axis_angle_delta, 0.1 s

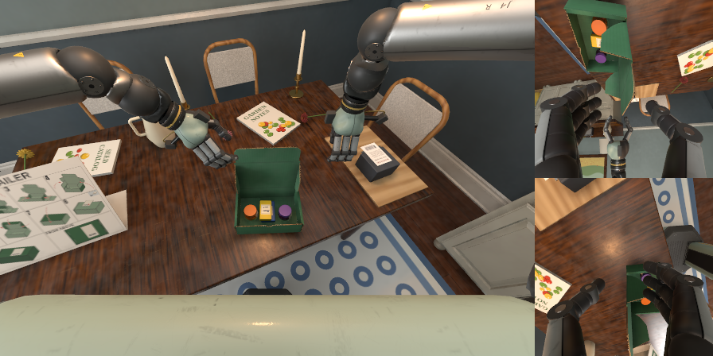R 552 -206 1046, 1 0 -100, -100 -1 -1, 55, tips 0 -37 145, 23 36 147, 0 36 146, -23 36 147. L 520 115 1081, 14 -60 -78, 99 12 9, 65, tips 0 42 145, 23 -41 147, 0 -40 147, -23 -41 147. Base. Head 0 55. Camera 127 1 1497, 57 0 -82, 0 -100 0

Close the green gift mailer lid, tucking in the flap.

right position: 0.0 -0.1 0.0; gripper: 5.6; thumb: 0.0 0.0 0.0; index: 0.0 0.1 0.0; middle: 0.0 0.0 0.0; ring: 0.0 0.0 0.0
left position: 0.2 -1.3 0.0; rotation: 0.99 -0.10 -0.05 9.5; gripper: 6.5; thumb: 0.0 0.0 0.0; index: 0.0 0.0 0.0; middle: 0.0 0.0 0.0; ring: 0.0 0.0 0.0
base: 0.0 0.0 0.0
head: 0.1 0.0
